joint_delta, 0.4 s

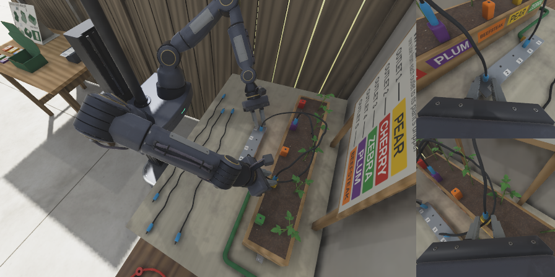R joints 10 48 10 75 15 30 -68, 684 -146 159, 49 49 -72, 72 -70 1, 25. L joints 30 49 27 106 -4 3 -63, 559 141 63, 49 -49 -72, -71 -70 -1, 25. Torso joints 527. Base. Camera 679 -437 769, -35 46 -81, 87 48 -10

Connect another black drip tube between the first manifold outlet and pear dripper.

R480392451540443597521500 L436383428539499582533500 B500500500
